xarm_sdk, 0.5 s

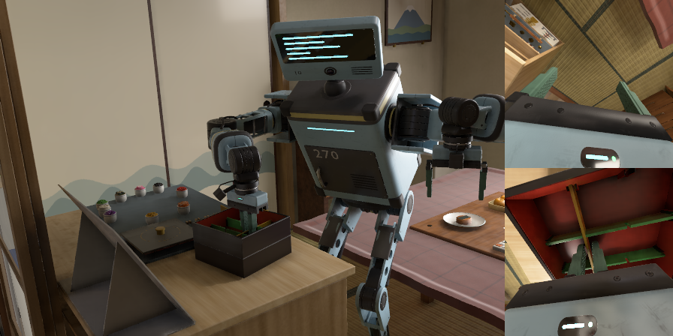R 605 -27 80, -1 0 -100, -11 -99 0, 14. L 355 446 188, 0 0 -100, -25 97 0, 110. Base. Camera 1615 773 613, -77 -59 -26, -59 80 -6
right.set_servo_cartesian([604.5, -27.1, 80.1, 179.8, 0.5, -6.2])
right.set_gripper_position(106)
left.set_servo_cartesian([354.6, 445.5, 188.2, 179.8, 0.2, -165.6])
left.set_gripper_position(850)
base.move(0.0, 0.0, 0.0)

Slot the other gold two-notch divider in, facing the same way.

right.set_servo_cartesian([601.8, -30.5, 136.1, 179.8, 0.5, -5.2])
left.set_servo_cartesian([354.8, 445.7, 188.2, 179.8, 0.2, -165.7])
base.move(0.1, -0.1, 0.0)
